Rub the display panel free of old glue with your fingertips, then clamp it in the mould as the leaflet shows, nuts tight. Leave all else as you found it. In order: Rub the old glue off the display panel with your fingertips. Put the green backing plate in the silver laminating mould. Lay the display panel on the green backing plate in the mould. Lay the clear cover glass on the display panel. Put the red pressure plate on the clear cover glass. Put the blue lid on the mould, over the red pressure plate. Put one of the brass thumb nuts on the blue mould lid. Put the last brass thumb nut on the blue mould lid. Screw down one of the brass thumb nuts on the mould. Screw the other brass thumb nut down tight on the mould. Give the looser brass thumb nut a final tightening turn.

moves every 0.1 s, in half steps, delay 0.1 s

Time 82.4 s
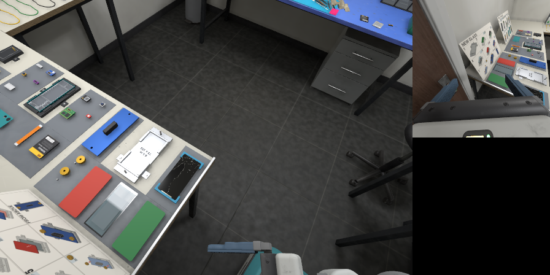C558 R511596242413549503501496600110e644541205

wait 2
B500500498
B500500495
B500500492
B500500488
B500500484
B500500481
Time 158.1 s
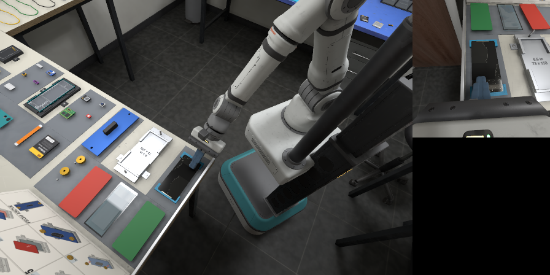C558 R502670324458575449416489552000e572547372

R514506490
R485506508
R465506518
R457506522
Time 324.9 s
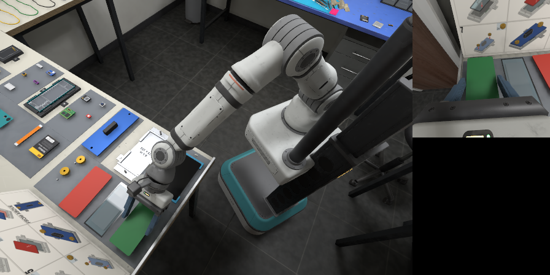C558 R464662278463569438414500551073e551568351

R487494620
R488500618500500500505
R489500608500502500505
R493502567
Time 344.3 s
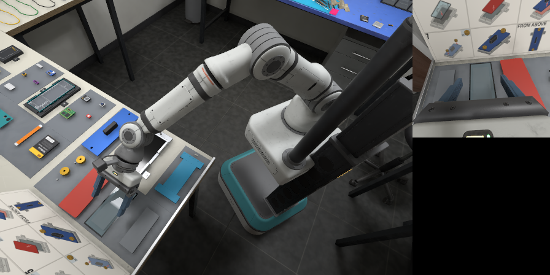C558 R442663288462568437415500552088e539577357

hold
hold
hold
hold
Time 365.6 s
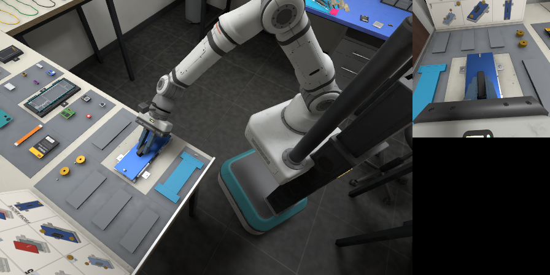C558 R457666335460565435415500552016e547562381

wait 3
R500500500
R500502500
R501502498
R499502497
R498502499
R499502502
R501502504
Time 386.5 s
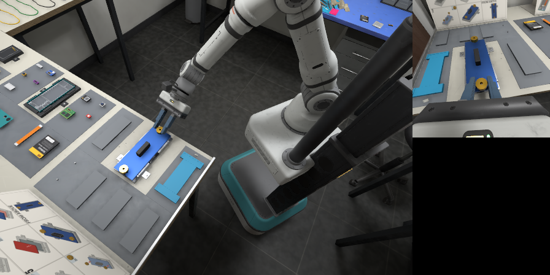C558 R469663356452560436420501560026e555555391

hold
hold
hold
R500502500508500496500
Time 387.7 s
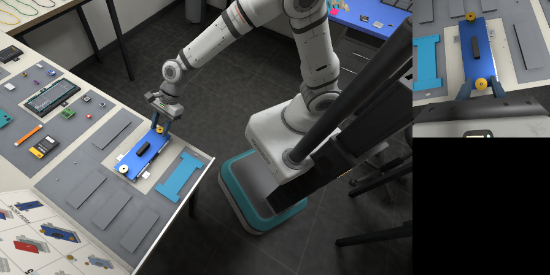C558 R469666355474589463418500558041e557555383

R504504508552440483500
R504504508544420487500
R502504507535404488500
R501502504521392492500
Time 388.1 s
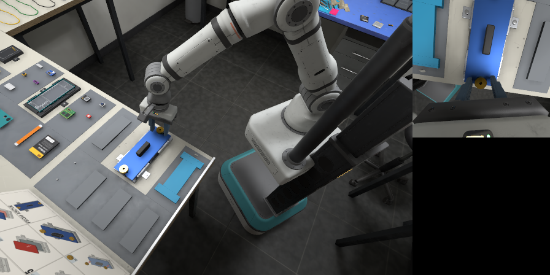C558 R470666357494599491402496521041e552559377

R499500502509386497500
R502500501503384499500
R502500501500382500500
R500500500500380500500
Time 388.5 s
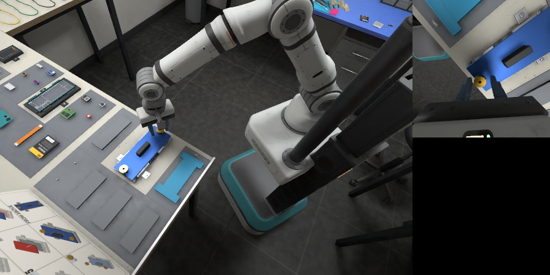C558 R470667357500600500416500446041e549562374

R500500500500380500500
R500500500500382500500
R501500498500382500500
R500498500500380500500
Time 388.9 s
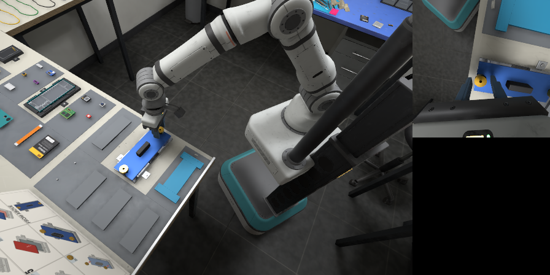C558 R470667357500600500484500401041e549562374

R500498500500380500500
R500500500500380500500
R500500500500380500500
R500500500500380500500
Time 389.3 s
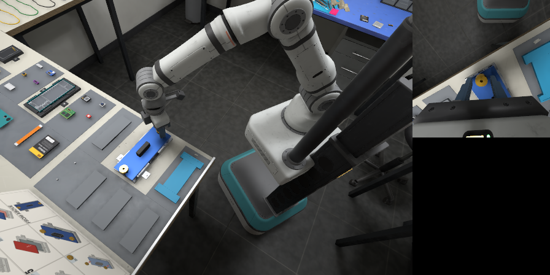C558 R470667357500600500563499422041e549562374

R500500500500380500500
R500500500499380502500
R500500500499382502500
R502498501500382500500
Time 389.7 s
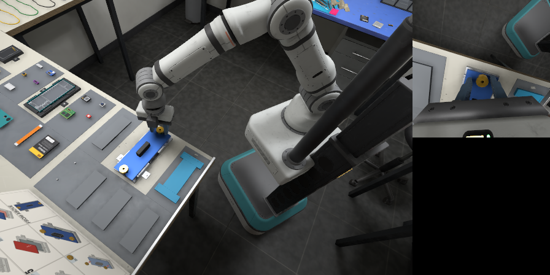C558 R470667357500600500600500495041e549562374

R502500501502380501500
R500500500500380500500
R500500500500380500500
R500500500500380500500
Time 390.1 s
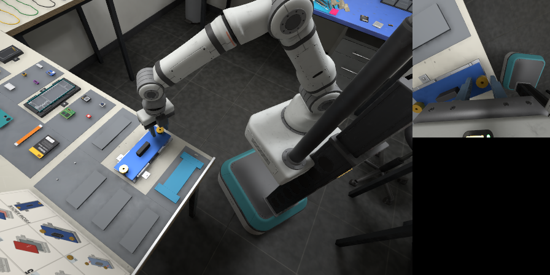C558 R470667357500600500571500571041e549562374

R500500500500380500500
R500498500500410500500
R500498500500456500500
R500500500499488502500
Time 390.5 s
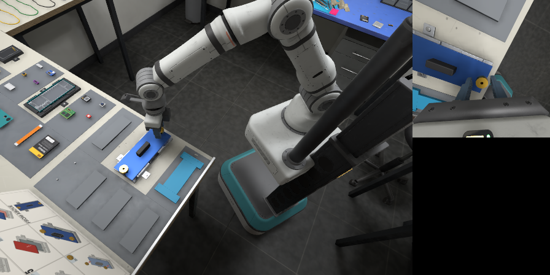C558 R470667357501600500501500600041e549562374

hold
hold
R500500500500500500460
hold
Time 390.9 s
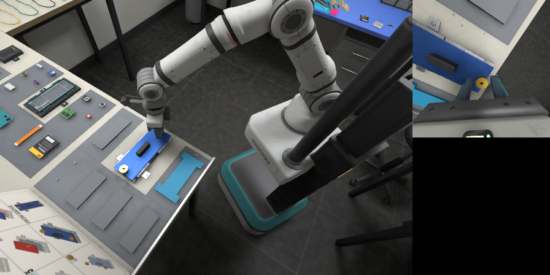C558 R470667357500600500496500600041e549561374

hold
hold
hold
hold
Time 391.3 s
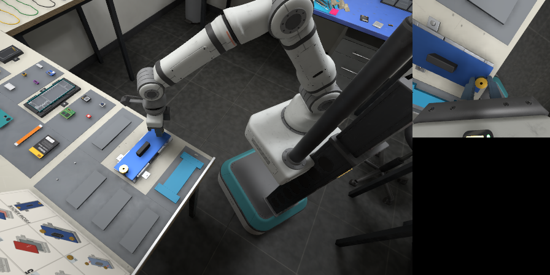C558 R470667357500600500495500600027e549561374

R501498498500502500500
R501498498500530500500
R500498500500572500500
R502498501498602499500
R503498499498614499500
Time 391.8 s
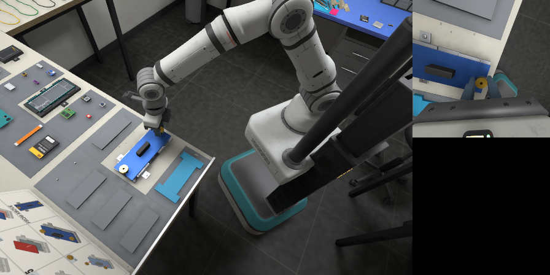C558 R470667358500600500526500596027e549561374

R503498499500616500500
R503498499500616500500
R501498498498616499500
R501498496498616499500
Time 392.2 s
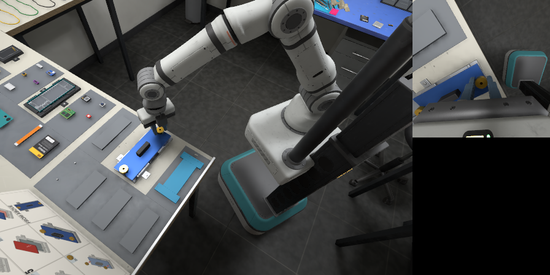C558 R471667358500600500588500548027e549561375

R499498496498616499500
R499498496500616500500
R499498496500616500500
R497498497499616502500
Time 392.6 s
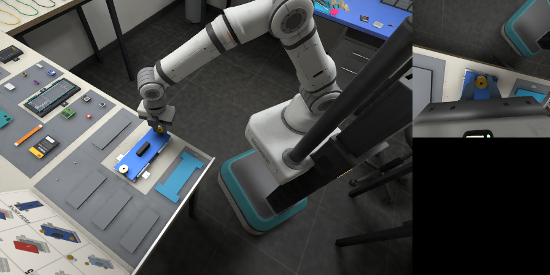C558 R471667358500600501595500470027e549561375

R497498497497616501500
R495498496497616501500
R494498498499616502500
R494498498499616502500
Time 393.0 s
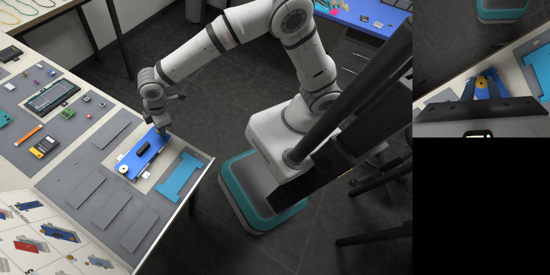C558 R471667358501600500544500410027e549561375

R496498499499616502500
R496498501499616502500
R496498501500616500500
R496498501499616502500
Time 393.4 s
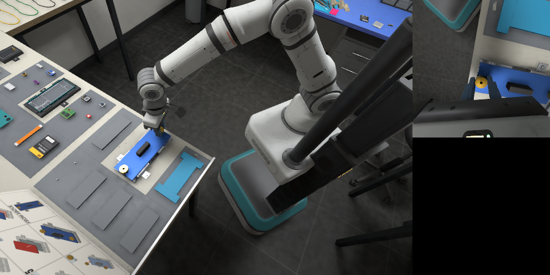C558 R471667357501600500466500406027e549561374

R496498501499616502500
R497498501499614502500
R497498501500614500500
R497498501500616500500
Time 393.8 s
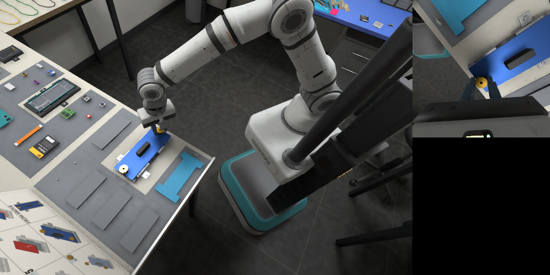C558 R471667357500600500409500459026e549561375

R497498501500616500500
R497498501502616501500
R499498502502588501500
R499498502500544500500
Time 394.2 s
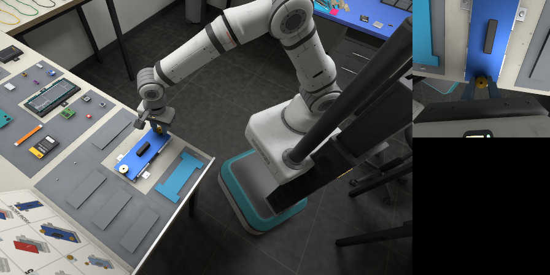C558 R471667357500600500407500537027e549561374

hold
hold
R499498502500500500511
hold
hold
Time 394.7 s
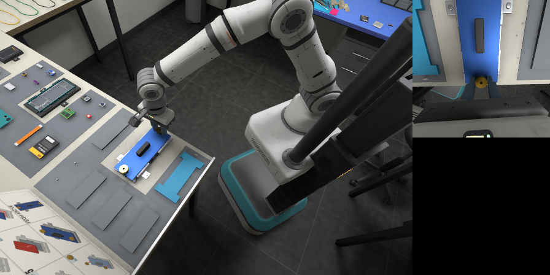C558 R471667357500600500412500547026e549561375

hold
hold
hold
R500500500500488500500
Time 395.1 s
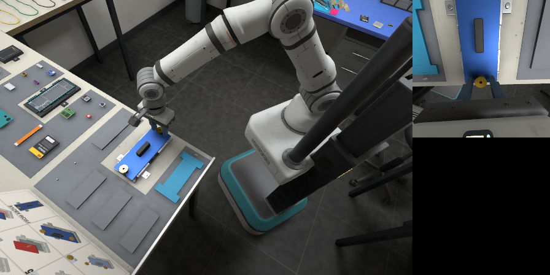C558 R471667357500600500412500547037e549561375

R500500500500450500500
R500500500500410500500
R500500500500390500500
R500500500500386500500
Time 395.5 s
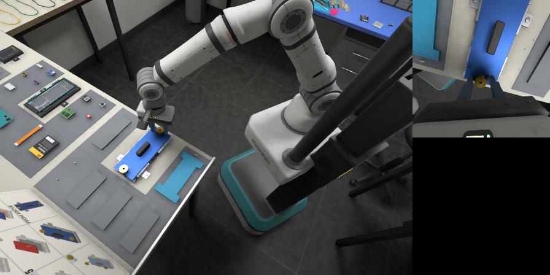C558 R470667357500600500400500507037e549561375

R500500500500386500500
R502500501500384500500
R502500501500384500500
R500500500500386500500
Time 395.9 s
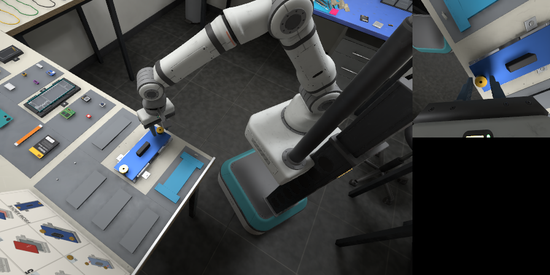C558 R471667357500600500426500433037e549561375

R500500500500386500500
R500500500500386500500
R500498500500384500500
R500498500500384500500
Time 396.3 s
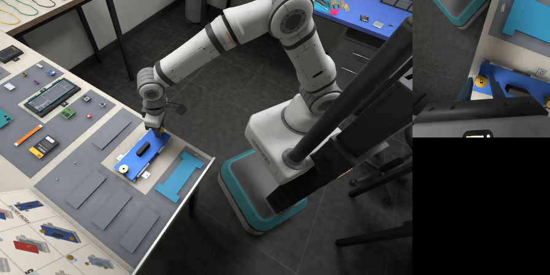C558 R471667357500600500496500400037e549561375

R500500500500384500500
R500500500500386500500
R500500500500386500500
R500500500500386500500
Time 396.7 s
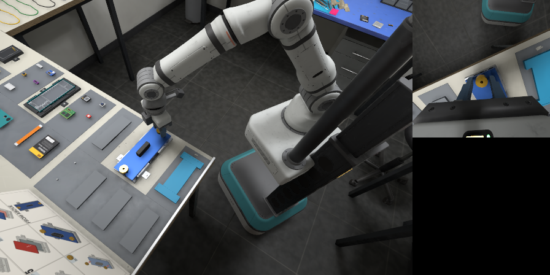C558 R471667357500600500570500428037e549561375

R500500500500384500500
R500500500500384500500
R500500500500386500500
R500500500500386500500
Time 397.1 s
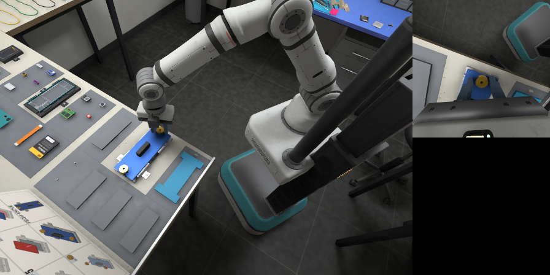C558 R470667357501600500600499501037e549562375

R500498500500386500500
R500498500500384500500
R500498500500384500500
R500500500500386500500
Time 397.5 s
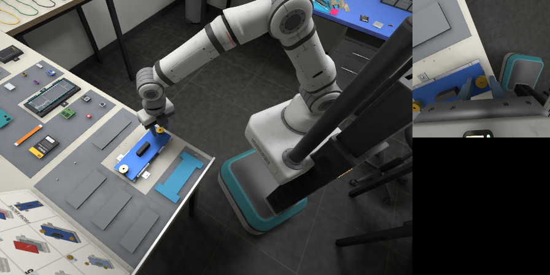C558 R470667357501600500569499573037e549562374

R500500500498386499500
R502500501498396499500
R500500500500434500500
R500500500499474502500
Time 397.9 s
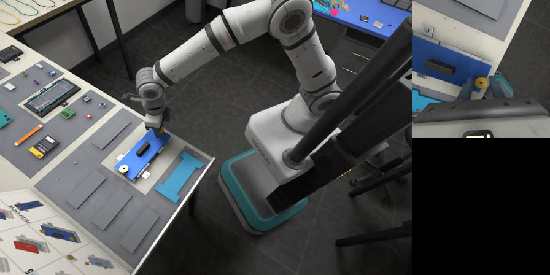C558 R471667358501600500501500600037e549562375

hold
R502500501500500500500
R500500500500500500463
hold
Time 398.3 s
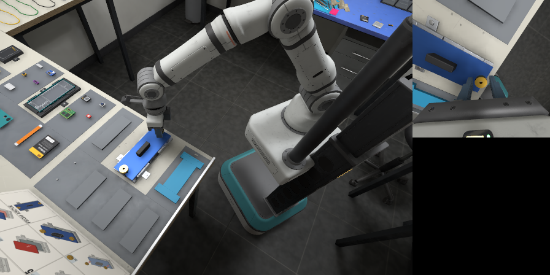C558 R471667357500600500496500600037e549561375

hold
hold
hold
hold
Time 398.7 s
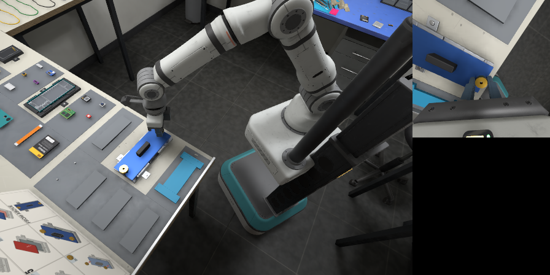C558 R471667357500600500496500600027e549561375

R500498500500510500500
R502498501500550500500
R502498501500590500500
R502498501501610498500
